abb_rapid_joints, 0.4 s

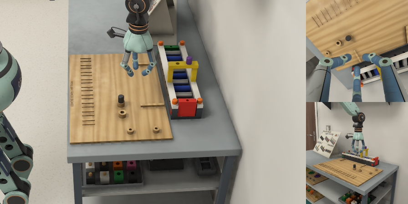R joints 16 30 98 1 47 -51, 502 -141 1003, 1 -1 -100, 83 56 1, 32, tips 0 -24 146, 20 12 147, -21 12 146. Torso joints 320. Base. Camera 344 -1460 1951, 13 77 -63, 99 -11 6
MoveAbsJ [15.6,30.2,97.6,1.3,47.4,-50.7], vmax, fine, tool0;
g_MoveTo 31.6;
Set_thumb [0.0,-24.0,146.3];
Set_index [20.5,11.6,146.7];
Set_middle [-20.7,11.9,146.3];
Set_torso [320.1];
Set_base [0.0,0.0,0.0];

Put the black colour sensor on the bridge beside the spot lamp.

MoveAbsJ [18.8,31.9,107.9,2.4,36.4,-48.1], vmax, fine, tool0;
g_MoveTo 31.9;
Set_thumb [0.0,-24.0,146.2];
Set_index [20.3,11.7,146.6];
Set_middle [-20.5,11.7,146.6];
